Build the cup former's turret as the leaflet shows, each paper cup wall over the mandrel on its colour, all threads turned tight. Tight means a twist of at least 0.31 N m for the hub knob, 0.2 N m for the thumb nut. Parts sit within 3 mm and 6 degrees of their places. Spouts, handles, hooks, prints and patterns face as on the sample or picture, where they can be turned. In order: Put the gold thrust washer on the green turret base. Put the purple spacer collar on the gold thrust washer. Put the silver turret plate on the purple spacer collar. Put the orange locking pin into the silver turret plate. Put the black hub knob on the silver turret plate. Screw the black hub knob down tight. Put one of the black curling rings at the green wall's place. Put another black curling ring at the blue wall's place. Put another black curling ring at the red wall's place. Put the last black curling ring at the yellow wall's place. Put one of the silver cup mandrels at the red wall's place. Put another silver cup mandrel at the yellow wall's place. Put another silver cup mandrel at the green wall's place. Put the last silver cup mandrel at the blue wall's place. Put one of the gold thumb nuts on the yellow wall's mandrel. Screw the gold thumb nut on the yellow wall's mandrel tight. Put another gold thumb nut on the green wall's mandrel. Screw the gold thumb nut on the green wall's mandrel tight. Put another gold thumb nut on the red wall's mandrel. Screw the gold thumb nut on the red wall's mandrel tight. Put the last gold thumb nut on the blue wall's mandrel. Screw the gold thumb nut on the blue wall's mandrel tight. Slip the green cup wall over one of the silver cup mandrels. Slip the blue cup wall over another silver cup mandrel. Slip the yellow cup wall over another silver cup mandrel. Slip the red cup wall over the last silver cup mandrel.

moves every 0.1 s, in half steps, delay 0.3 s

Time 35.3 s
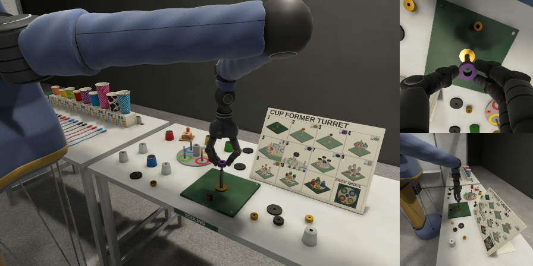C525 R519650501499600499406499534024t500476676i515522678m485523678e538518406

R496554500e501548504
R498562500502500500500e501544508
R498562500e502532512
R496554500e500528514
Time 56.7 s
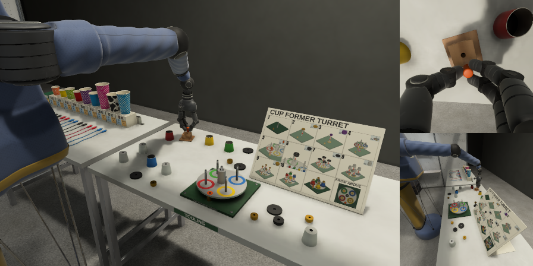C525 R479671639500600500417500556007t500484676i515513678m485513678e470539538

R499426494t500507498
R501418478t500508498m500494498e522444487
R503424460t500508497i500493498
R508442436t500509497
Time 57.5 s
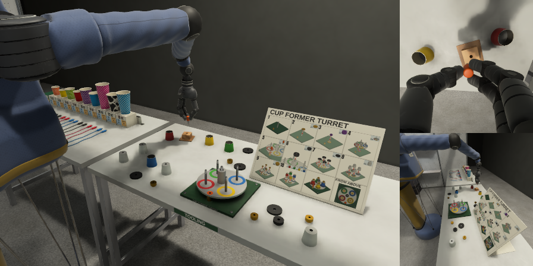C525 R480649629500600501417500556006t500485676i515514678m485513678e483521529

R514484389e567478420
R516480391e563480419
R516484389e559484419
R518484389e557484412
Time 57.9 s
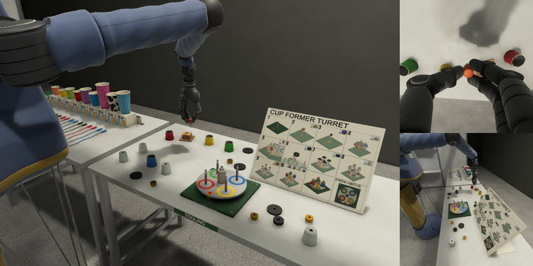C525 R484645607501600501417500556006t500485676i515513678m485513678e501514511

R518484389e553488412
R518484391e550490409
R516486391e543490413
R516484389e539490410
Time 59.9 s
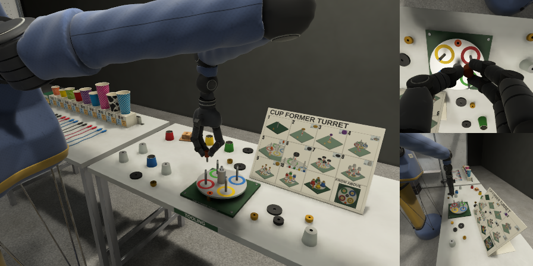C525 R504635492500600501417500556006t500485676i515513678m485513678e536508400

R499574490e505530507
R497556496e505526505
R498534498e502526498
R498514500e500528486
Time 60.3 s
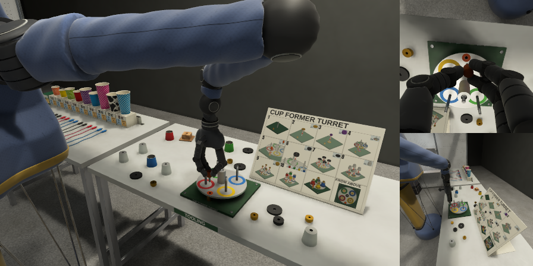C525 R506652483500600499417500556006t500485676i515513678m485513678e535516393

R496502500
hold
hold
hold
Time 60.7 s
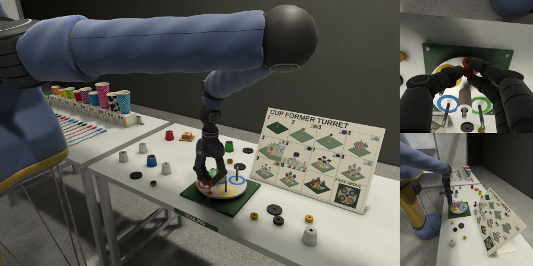C525 R506659483500600500417500556006t500485676i515513678m485513678e536522394

hold
hold
hold
hold
hold
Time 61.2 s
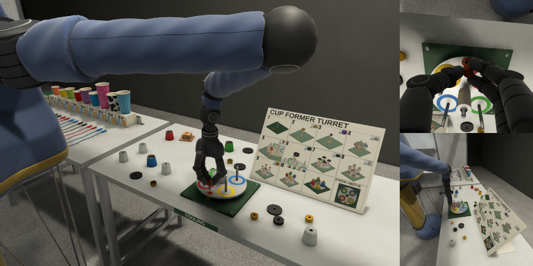C525 R506659483500600500417500556006t500485676i515513678m485513678e536522394

hold
R498498500502500502500
R500502498501500504500e497520477
R502506498501500504500e497526475
R500506498e498524486
R498506500e499518492
R496508500500500500500e499518492
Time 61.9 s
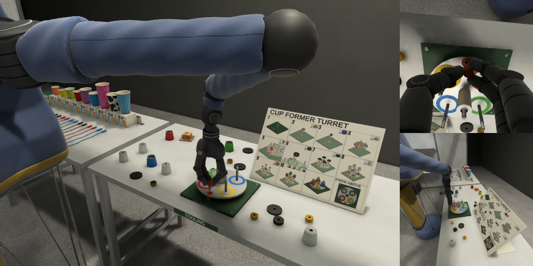C525 R506660483498600500417498556006t500485676i515513678m485513678e536524392

R498508500e499518492
R498508500e499520490
R498504502
R494502499500502500500
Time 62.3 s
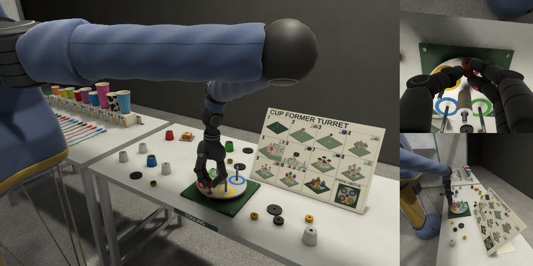C525 R506662483497600501417497556006t500485676i515513678m485513678e536528391

R494498501500504500500
hold
R496500500
R496504500
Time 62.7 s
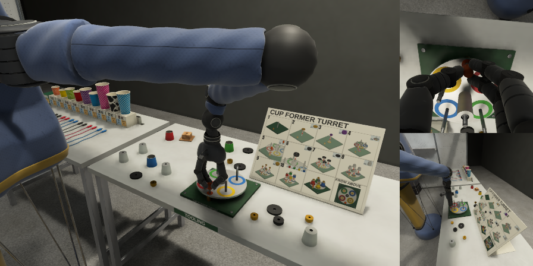C525 R506663483497600500418498557006t500485676i515513678m485513678e536530390

R496506500
R498506500
R498506500
R498506500
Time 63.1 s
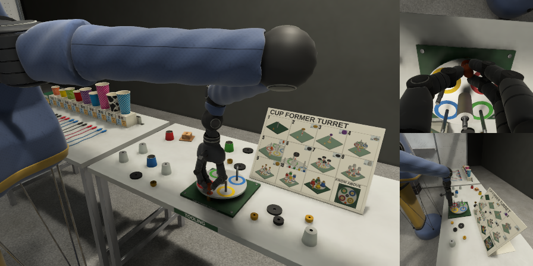C525 R506664483497600500418498557006t500485676i515513678m485513678e536530391

R498508500
R498508500
R496508500
R496506500
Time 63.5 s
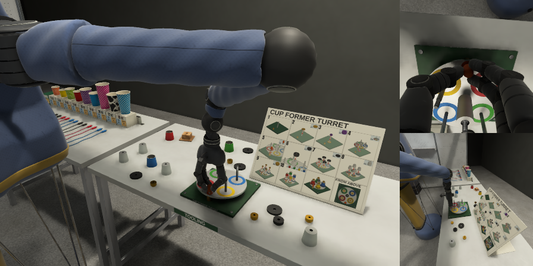C525 R506666483497600500418498557006t500485676i515513678m485513678e536531392

R498504500
hold
R498496500
hold
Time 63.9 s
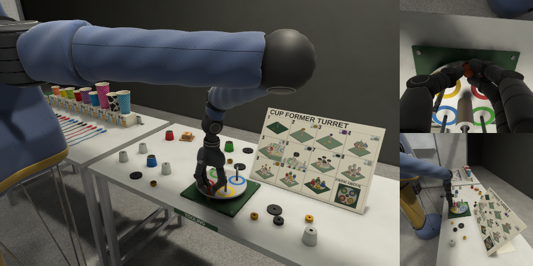C525 R506669483497600500418498557006t500485676i515513678m485512678e536532392

hold
hold
hold
hold
hold
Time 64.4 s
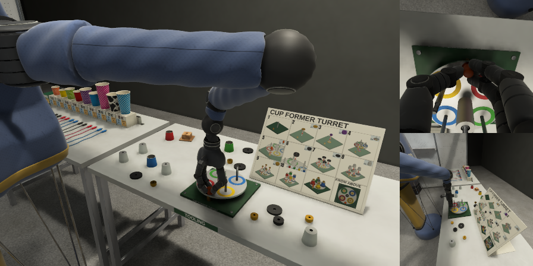C525 R506668483497600500418497557006t500485676i515513678m485512678e536532392

R496498501t500507497i500494497m500494498
Rt500502499i500499499m500500499
Rt500497500i500504500m500505500
R498498500t500496500i500505500m500506500
Rt500495501i500505500m500506501
Rt500497501m500503501
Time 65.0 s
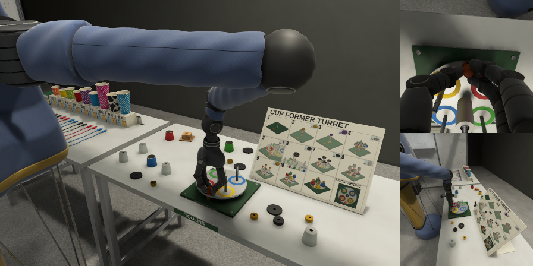C525 R506668483497600500418498557007t500484676i515514678m485513678e536532392

Ri500501500
hold
R496490500
R496482500t500501500
R498474500500500498500
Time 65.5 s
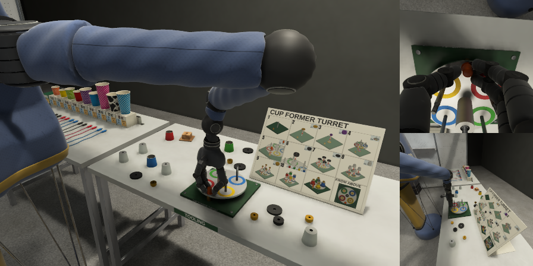C525 R506669483497600500418498557017t500479677i515519678m485519678e536532392

R498468500499500496500
R496468500499500496500
R496472500
R498482500
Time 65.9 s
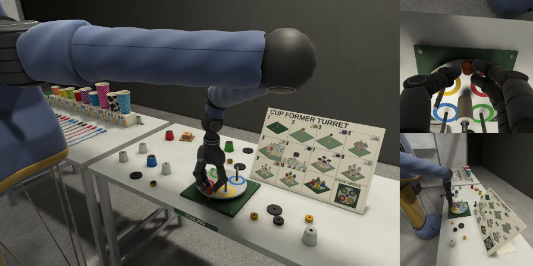C525 R506666483498600501418498557017t500480677i515519678m485519678e536531391

hold
hold
R496496500t500499500
R498488498500498498500t500491500i500509500m500508500
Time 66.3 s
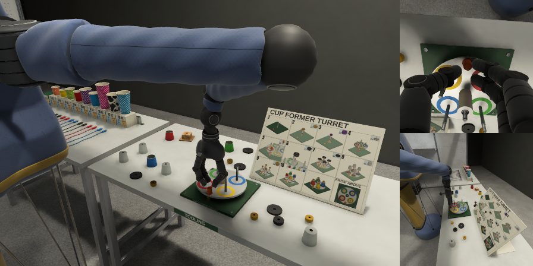C525 R506661483499600500418499557017t500480677i515519678m485519678e536530390

R505478495500496498500t500487500i500512500m500512500
R520470488500492500500i500511500
R539466479500486500500
R559470467500478500500
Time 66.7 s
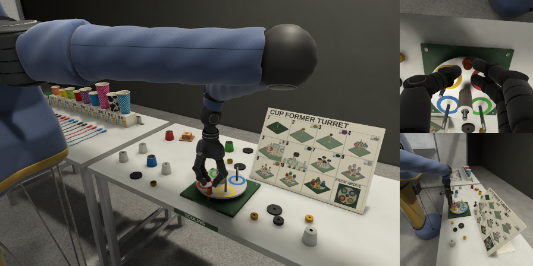C525 R506660483500600500418500557020t500478677i515520678m485520679e536530390

R576478459500470500500e481492439
R584490454500466500500
R588500455500466498500
R587514452498466498500
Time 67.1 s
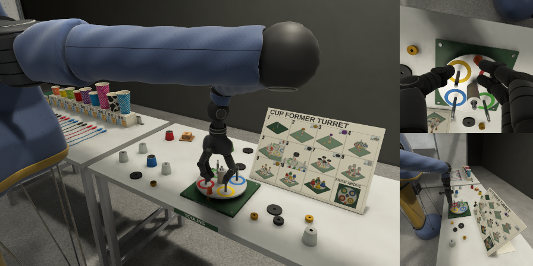C525 R515654479500600500412500548041t500467677i515531678m485531679e534529381

R588520455498466498500
R586524456500466498500
R586524454500466498500
R585526452500466498500
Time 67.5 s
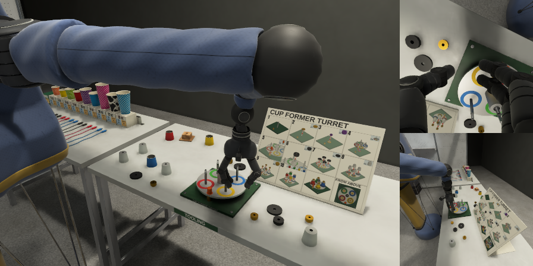C525 R534655469499600500403499524042t500467677i515531678m485531679e530529369

R582528456500468498500e497504490
R567528462500474498500
R552526472500480498500
R533522482500486498500
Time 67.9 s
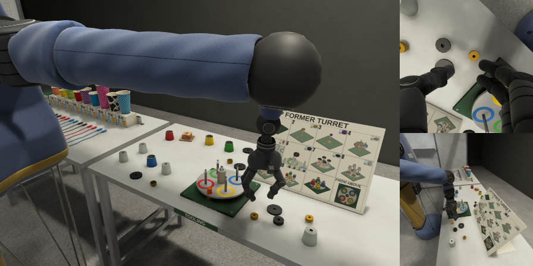C525 R553661459499600500400499499042t500467677i515531678m485531679e528531364

R515516492500492498500
R502508496
hold
hold
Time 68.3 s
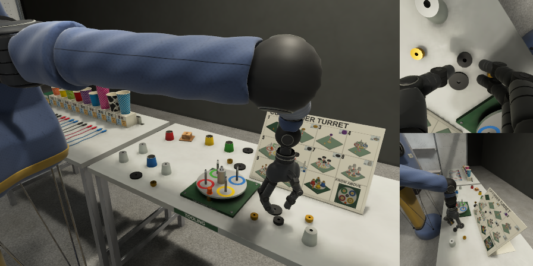C525 R565667453499600500401499483042t500467677i515531678m485531679e528532364

hold
hold
hold
R498496502
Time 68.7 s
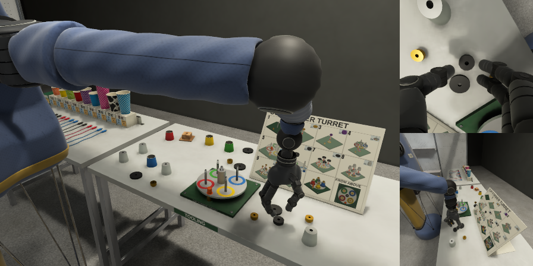C525 R566668452500600500402500482042t500467677i515531678m485531679e528532364

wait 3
R496504498
R498514498
R498528498
R498538498500500498500
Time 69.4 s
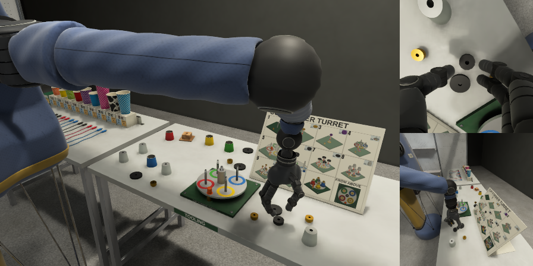C525 R566668452500600500402500482042t500467677i515531678m485531679e528532364

R496538498
R496528498
R498516498
R498506498
